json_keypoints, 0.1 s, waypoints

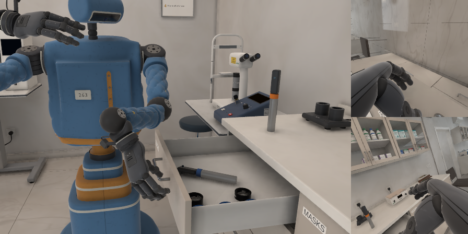R 528 -26 489, -28 84 -45, 87 43 25, 96, tips 17 -13 122, 29 106 123, 6 107 125, -18 107 121. L 657 187 89, -20 73 -65, -88 15 44, 53, tips 17 -12 123, 27 -81 125, 6 -82 125, -16 -81 121. Camera 1390 87 498, -94 19 -28, 20 98 0
{"right": {"points": [562.4, -127.8, 544.0, 477.8, -51.2, 475.1, 578.7, -1.8, 503.8], "thumb": [16.8, -12.7, 121.9], "index": [29.1, 105.9, 123.5], "middle": [5.6, 107.0, 124.6], "ring": [-18.0, 106.8, 121.1]}, "left": {"points": [680.8, 98.5, 166.4, 624.6, 192.2, 104.8, 689.1, 181.1, 72.3], "thumb": [16.6, -11.9, 123.4], "index": [26.7, -81.3, 124.5], "middle": [5.6, -81.5, 124.8], "ring": [-15.7, -81.5, 120.8]}}

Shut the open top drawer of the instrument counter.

{"right": {"points": [562.3, -127.2, 544.1, 477.8, -50.6, 475.1, 578.7, -1.2, 503.9]}, "left": {"points": [683.0, 101.3, 159.8, 625.6, 194.8, 98.8, 690.1, 183.7, 65.4], "thumb": [16.7, -11.6, 123.4], "index": [26.4, -81.6, 124.5], "middle": [5.6, -81.9, 124.0], "ring": [-15.4, -81.7, 120.8]}}
